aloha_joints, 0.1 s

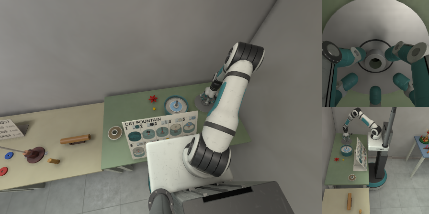R joints 34 59 92 0 30 -68, 523 -312 61, 0 0 -100, 83 55 0, 53, tips 0 -35 147, 33 -11 147, 20 28 146, -20 28 146, -33 -11 147. Torso joints 827. Base. Head -10 60. Camera 8 173 957, 49 -9 -87, -17 -98 0
[0.595, 1.023, 1.600, 0.007, 0.515, -1.184, 0.34, 0.000, -0.035, 0.147, 0.033, -0.011, 0.147, 0.020, 0.028, 0.146, -0.020, 0.028, 0.146, -0.033, -0.011, 0.147, 0.827, 0.000, 0.000, 0.000, -0.175, 1.045]

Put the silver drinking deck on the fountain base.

[0.594, 1.065, 1.577, 0.007, 0.497, -1.183, 0.27, 0.000, -0.029, 0.147, 0.028, -0.009, 0.147, 0.017, 0.024, 0.146, -0.017, 0.024, 0.146, -0.028, -0.009, 0.147, 0.827, 0.000, 0.000, 0.000, -0.175, 1.045]
